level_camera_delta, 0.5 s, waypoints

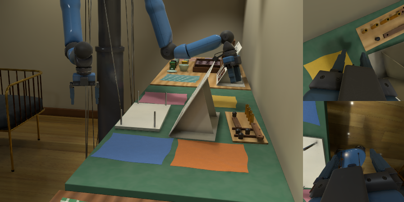R -286 420 1561, 0 100 0, -99 0 -16, 94. L 443 376 1867, 23 94 -24, -68 -2 -73, 44. Base. Camera 1338, 0 26 97, 100 -2 0

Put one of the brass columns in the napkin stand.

R500500500 L542558429516446526500 B500500500
